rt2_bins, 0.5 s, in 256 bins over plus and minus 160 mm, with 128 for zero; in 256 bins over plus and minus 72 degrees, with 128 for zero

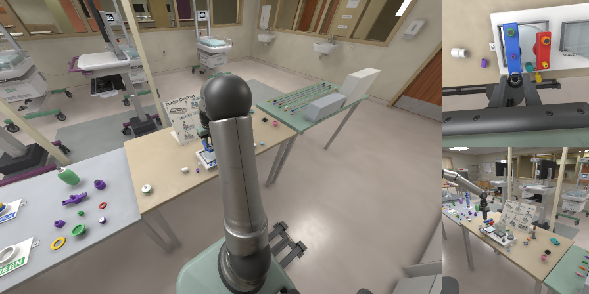R 532 -150 164, -1 0 -100, 1 -100 0, 24. Base. Camera 3 107 706, 61 -38 -69, -52 -85 0

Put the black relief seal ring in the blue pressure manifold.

0 128 128 119 128 128 128 255 128 128 128
